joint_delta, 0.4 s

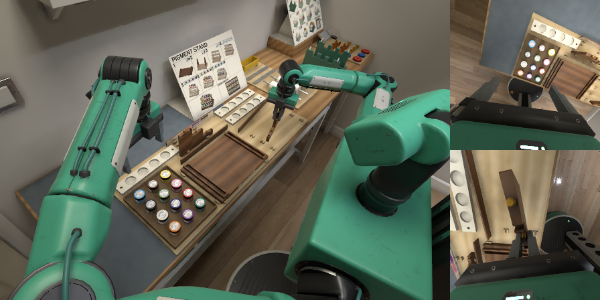R joints 121 94 -112 129 -86 98 -58, 377 -456 135, 0 0 -100, -100 -6 0, 12. L joints 121 29 -96 92 117 -99 63, 562 111 341, 0 0 -100, 0 -100 0, 110. Torso joints 543. Camera 217 407 832, 27 -62 -74, -87 -48 8

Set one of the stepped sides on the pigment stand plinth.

R503374479523541438478488 L500500500501500501501500
